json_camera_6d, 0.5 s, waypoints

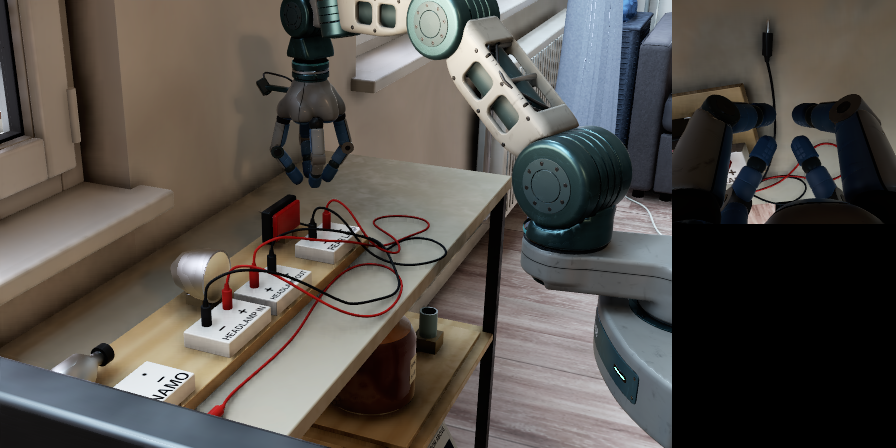R -40 -85 1518, 0 93 37, 98 -8 18, 29, tips 0 -24 158, 24 0 157, 0 24 157, -24 0 158. Base. Camera 576, 0 -93 -37
{"arm": {"position": [-0.040, -0.085, 1.518], "rotation": [-0.199, -0.358, 0.912, 0.980, -0.077, 0.183], "gripper": 0.029, "thumb": [0.000, -0.024, 0.158], "index": [0.024, 0.000, 0.157], "middle": [0.000, 0.024, 0.157], "ring": [-0.024, 0.000, 0.158]}, "base": [0.000, 0.000, 0.000]}

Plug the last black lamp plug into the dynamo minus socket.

{"arm": {"position": [-0.038, -0.080, 1.522], "rotation": [-0.189, -0.366, 0.911, 0.982, -0.068, 0.177], "gripper": 0.029, "thumb": [0.000, -0.024, 0.158], "index": [0.024, 0.000, 0.157], "middle": [0.000, 0.024, 0.157], "ring": [-0.024, 0.000, 0.157]}, "base": [0.001, 0.000, 0.000]}
